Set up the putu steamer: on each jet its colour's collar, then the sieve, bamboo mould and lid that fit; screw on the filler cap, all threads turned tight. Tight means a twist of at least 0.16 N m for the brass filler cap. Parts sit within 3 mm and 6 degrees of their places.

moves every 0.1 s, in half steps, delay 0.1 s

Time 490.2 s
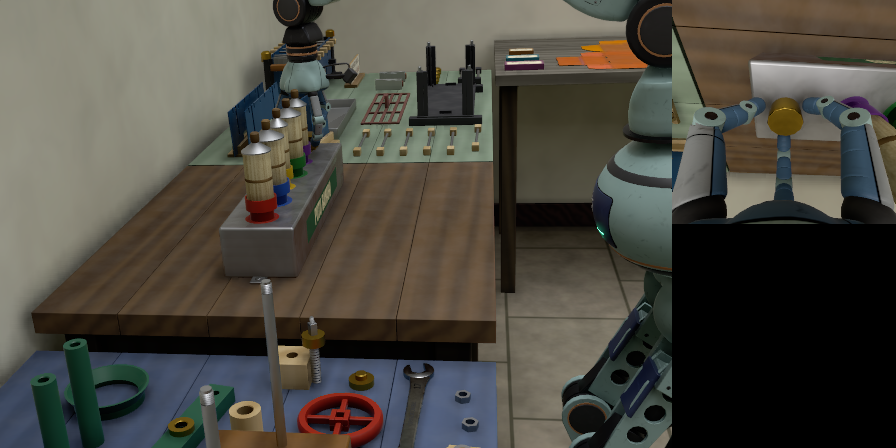C520 R481609669500600501450501414049t500467647i528516647m472516647e551512631

R500500500500388500500
R500500500500388500500
R501500498500388500500
R500500500500394500500
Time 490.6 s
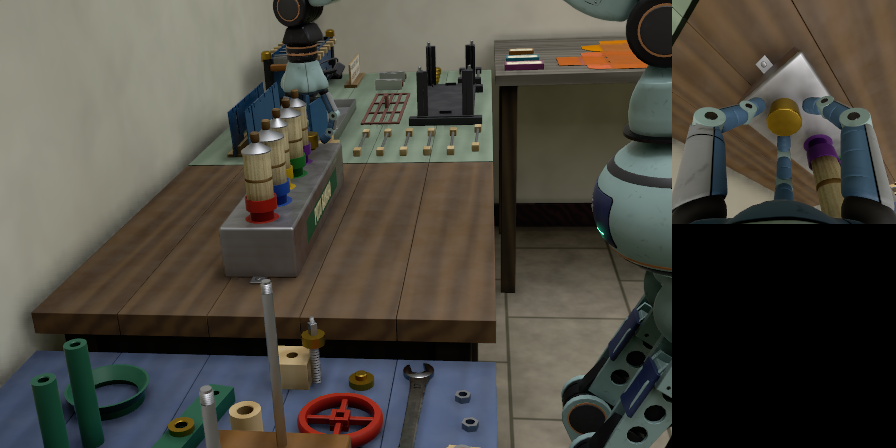C520 R481609669500600500530500405049t500467647i528516647m472516647e551512631

R500500500500408500500
R500502500501436498500
R500500500500470500500
hold
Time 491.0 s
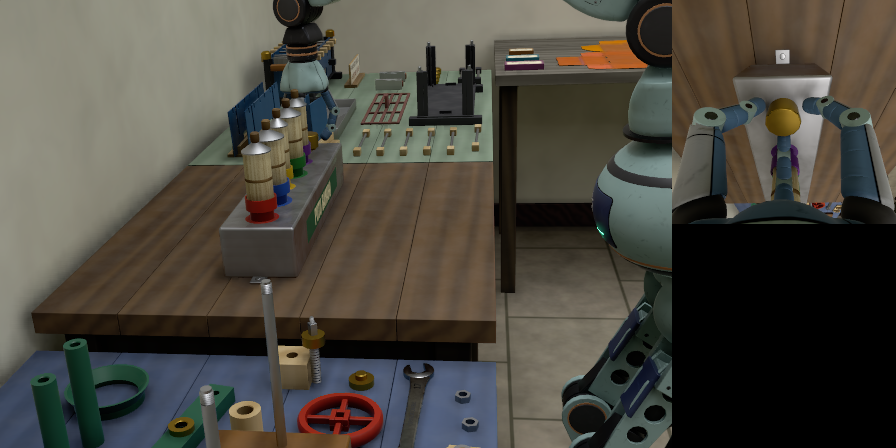C520 R481609669500600501578500437049t500467647i528516647m472516647e551512631

R500500500500500500500
R500500500
hold
Rt500511500i490494500m510494500
Rt500504499i496498499m505498499
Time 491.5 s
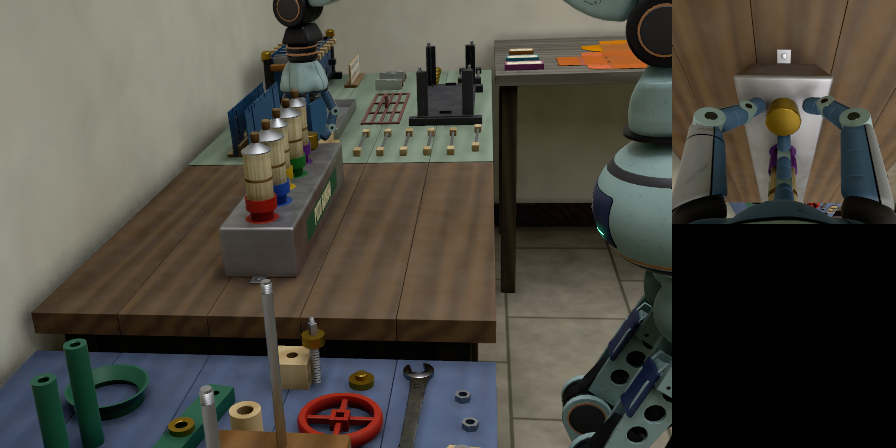C520 R481609669500600500578500438049t500467647i528516647m472516647e551512631

Rt500504500i497498500m504498500
R501500498t500501499i499500499m502499499
Rt500506499i495497499m506496498
R500500500t500509497i490494496m510494496
R500500500500518500500t500510497i490494496m511494496
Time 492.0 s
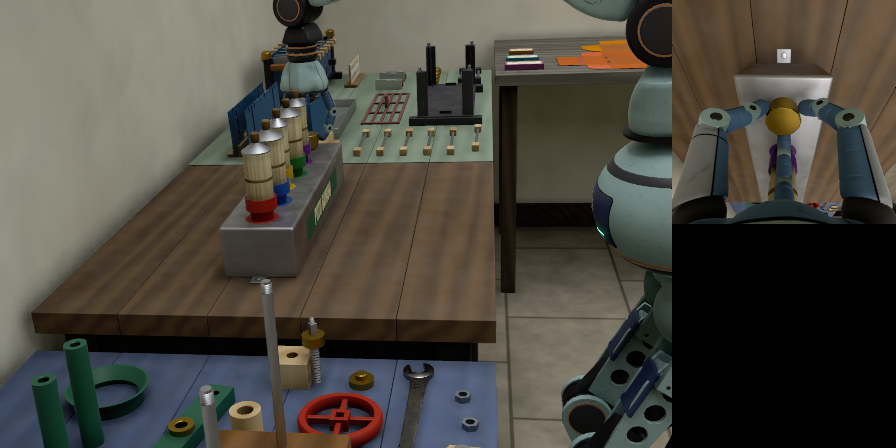C520 R481609669500600500578500438039t500472647i523513646m476514647e551512631

R501500498500550500500t500507498i492495498m509495497
R499500497500580500500t500507498
R501500498500598500500i492496497m507494497
R500502500500608500500i491496497m507494497
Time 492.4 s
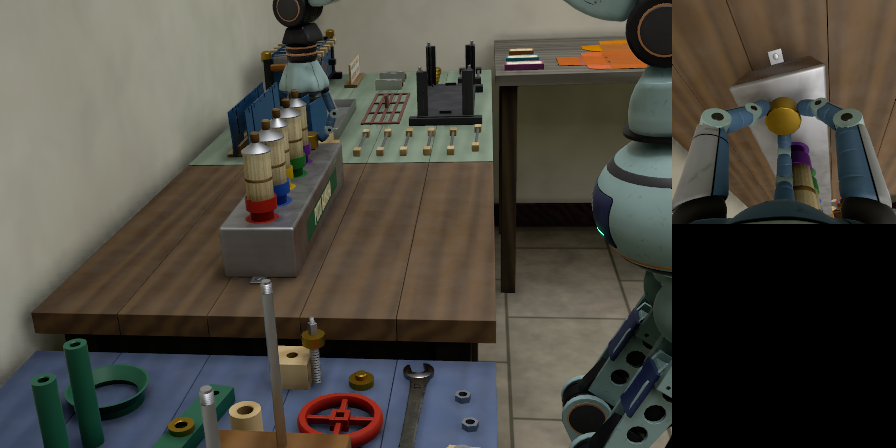C520 R481609669500600500553500415037t500473647i523512647m478514647e551512631

R500502500500612500500t500509497i490496496m509493496
R500500500500610500500t500510497i489495496m510493496
R500500500500610500500t500510496i489495495m511492495
R500500500500612500500
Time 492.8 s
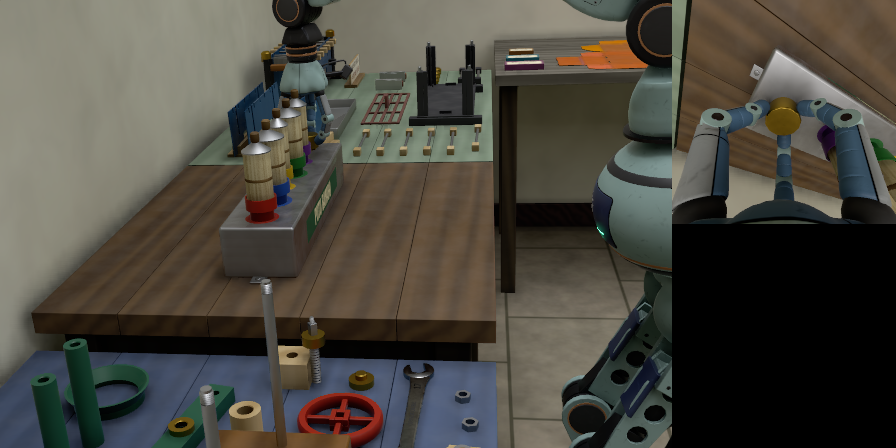C520 R481609669500600500475500403037t500473647i522512646m477513647e551512631

R500500500502612501500
R500500500502610501500i489494496
R500500500499614502500
R502500501499606502500
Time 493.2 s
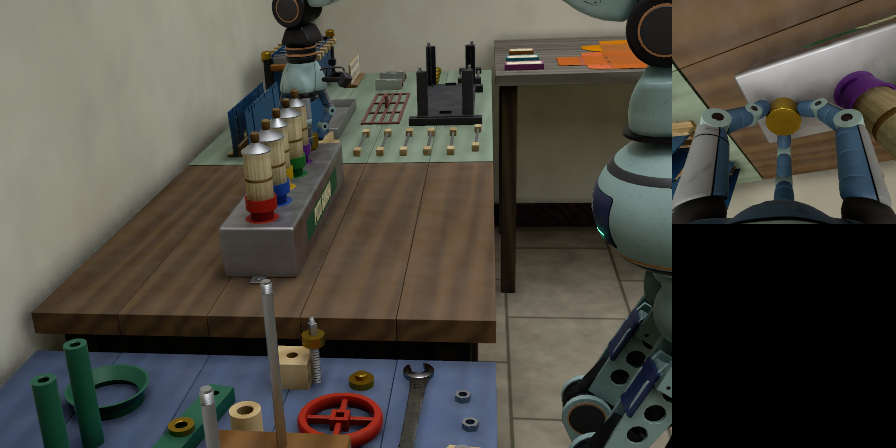C520 R480609669500600501412501453036t500474646i522513646m477513647e551512631

R502500501500594500500
R500500500500566500500
R500500500500532500500
Rt500508498i490494496m509492496
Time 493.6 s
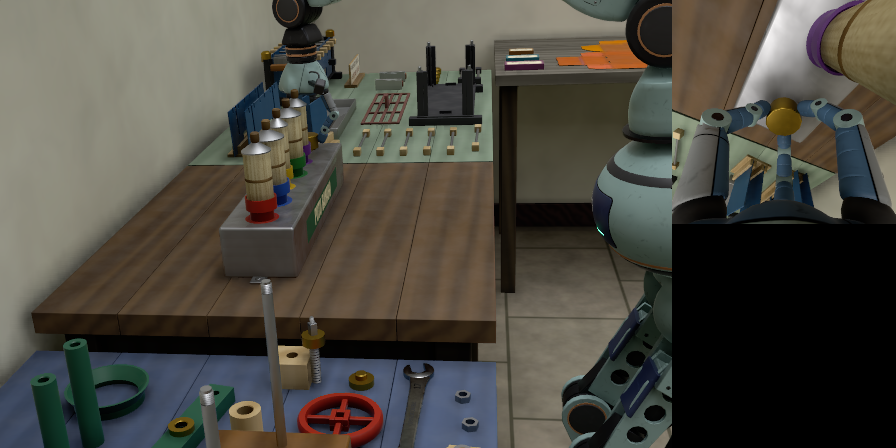C520 R480609669500600500402500518036t500474646i522513646m477514647e551513631

Rt500506498i492495497m507493497
hold
R502500501t500503499i496498499m504497499
Rt500501500i499500500m501500500
Rt500498500i502501500m498501500
Rt500496500i503502500m496502500
Rt500495500i504502500
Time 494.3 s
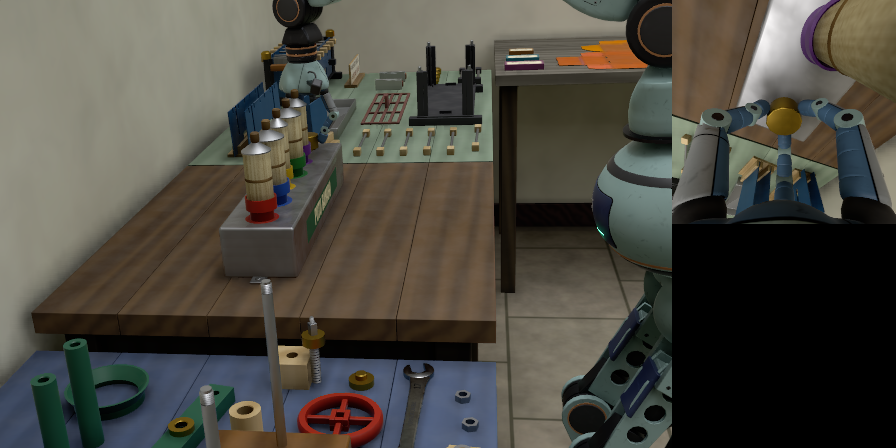C520 R480609669500600500402500522039t500473647i523514647m476515647e551512631

hold
Rm498501500
R500500500
R500500500500482500500
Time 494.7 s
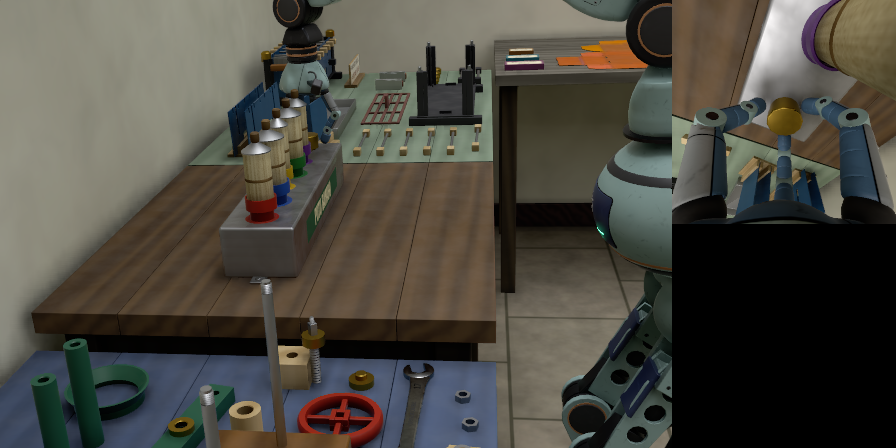C520 R481609669500600500402500522048t500468647i527516647m473516647e551512631

R499500502500450500500
R499500502500420500500i501500500
R500500500500402500500
R500500500500390500500
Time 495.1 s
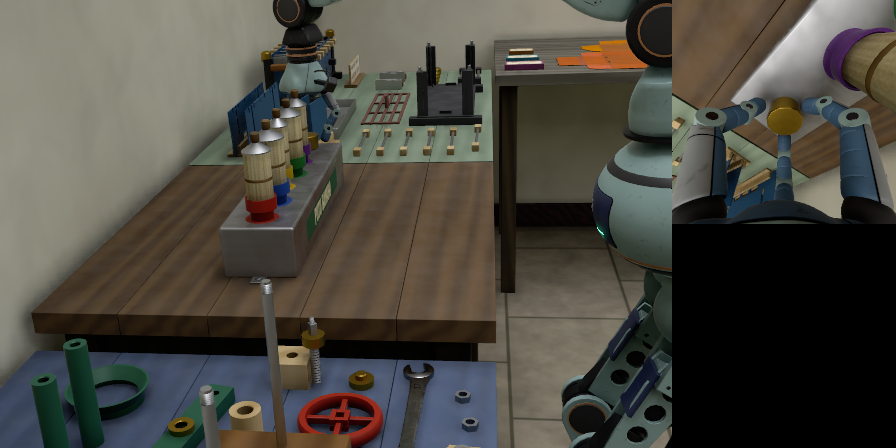C520 R481609669500600500402500479049t500468647i528516647m472517647e551513631

R500500500500388500500
R500500500501390498500
R500500500501390498500
R500500500500386500500
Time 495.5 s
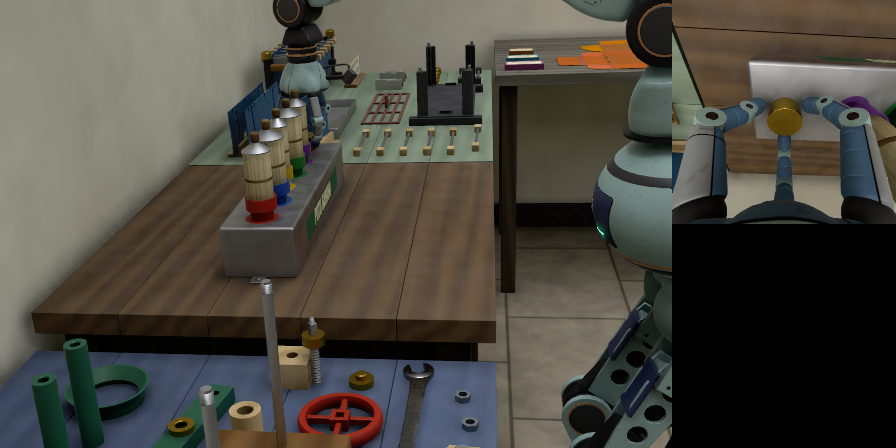C520 R481609669500600500449501414049t500468647i528516647m472517647e551513631

R500500500500386500500
R500500500500390500500
R500500500500388500500
R500500500500394500500
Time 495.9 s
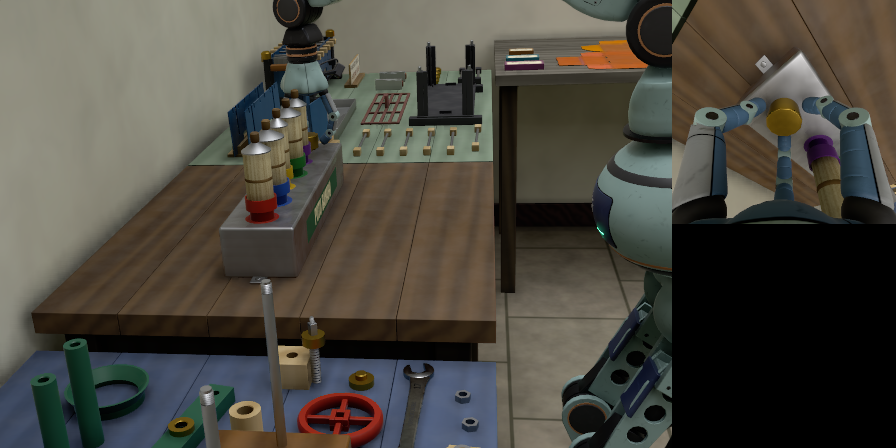C520 R481610669500600500530500405049t500468647i528516647m472517647e551513631

R500500500500408500500
R500500500500436500500
R500500500500468500500
hold
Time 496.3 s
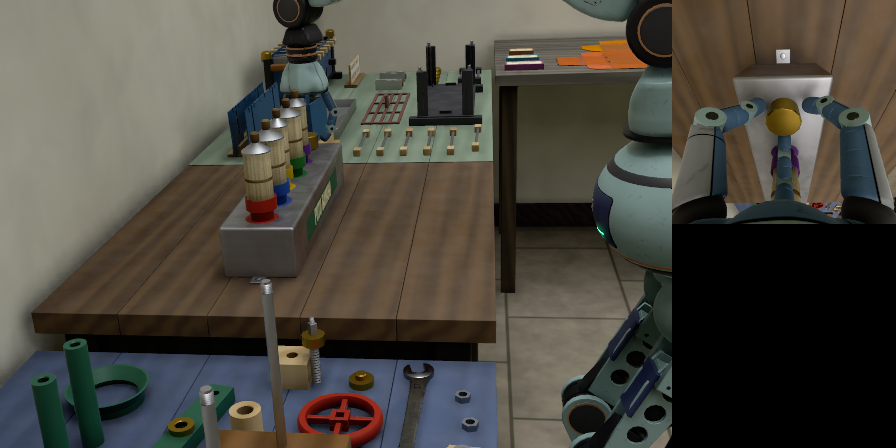C520 R481609669500600500578500437049t500468647i528516647m472517647e551513631

hold
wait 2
Rt500506500i490495500m505496500
hold
Rt500506500i495497500m506496500
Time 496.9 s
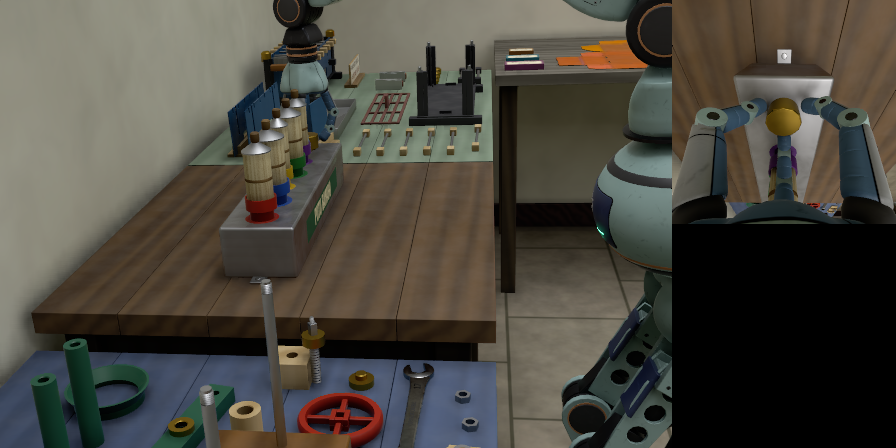C520 R481609669500600500578500438043t500471647i525514647m474515647e551512631

Rm503498499
Rt500504498i494496497m506497497
Rt500507497i489494495m510495496
R501500498500518500500
R499500497500550500500
R499500497500580500500m508495497
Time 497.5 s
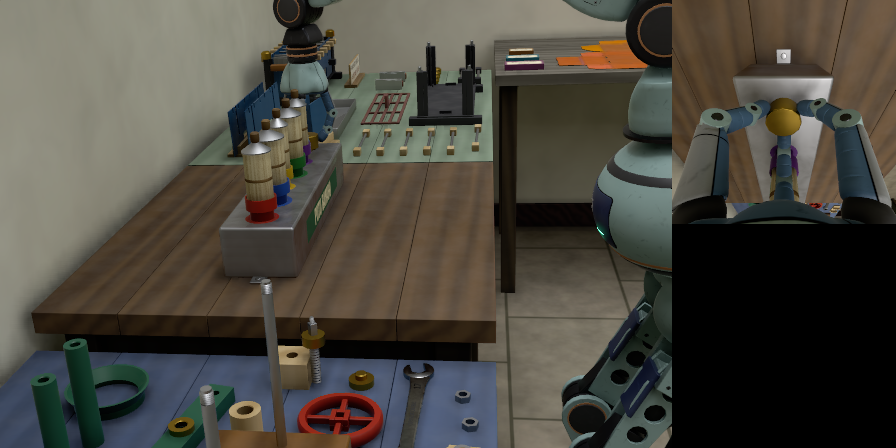C520 R481610669500600500575500434037t500473647i522512647m476514647e551512631

R501500498500598500500
R500500500500608500500t500508497i488495495m509494496
R500500500500612500500t500509497i487495495m510494496
R500500500500612500500t500510497i486494495m511493496
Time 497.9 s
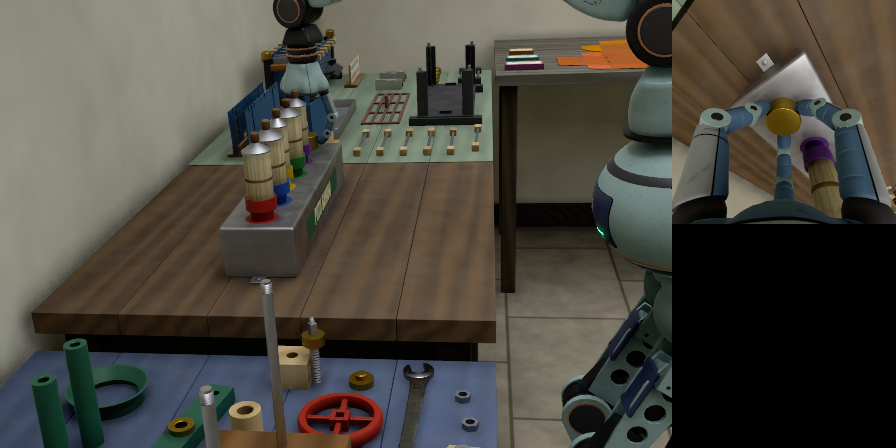C520 R481610669500600500516500401037t500473647i522512647m477514647e551512631

R500500500500614500500
R500500500500614500500t500509497m511493495
R500500500500612500500
R500500500500610500500
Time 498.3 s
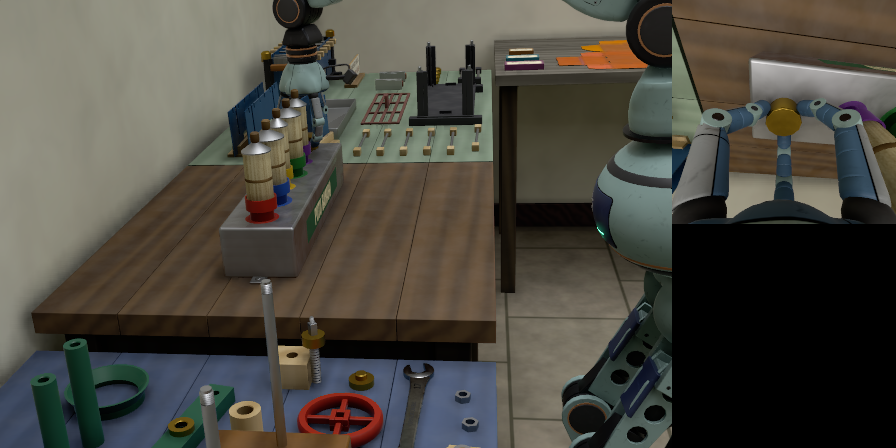C520 R481610669500600500437500422037t500474647i522513647m477514647e551513631

R500500500500614500500
R500500500500606500500
R500500500502594501500
R500500500502566501500
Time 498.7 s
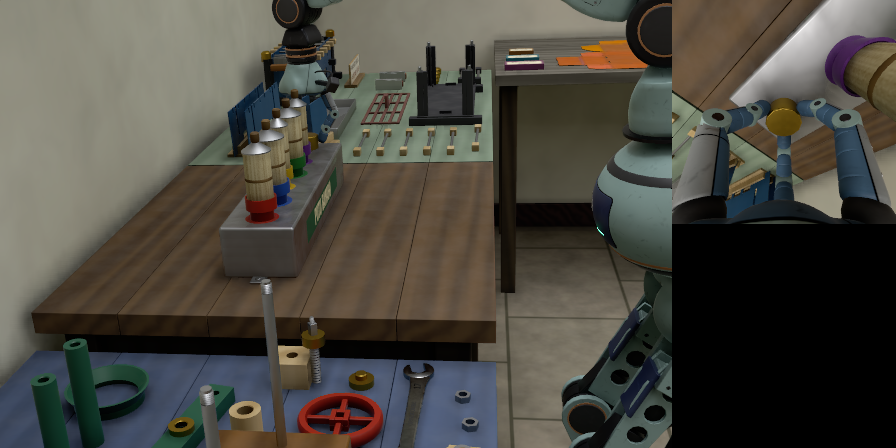C520 R480610669500600500400500492037t500474647i522513647m477514647e551513631

R502500501500532500500t500507497i489494495m510494496
Rt500506498i490495496m508495497
hold
Rt500507498i489494496m509494497
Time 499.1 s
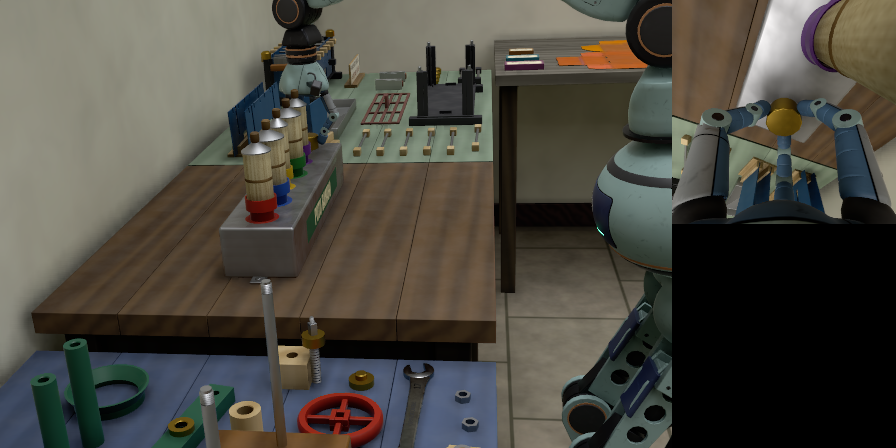C520 R480610669500600500402500522037t500474647i522513647m477514647e551513631

Rt500503499i494497498m505497498
Rt500500499i500499500m501500500
Rt500498500i502501500m498501500
Rt500496500i503502500m496502500
Rt500494500i505503499m495502499
Rt500496500i505503499
Ri503502500m499500500
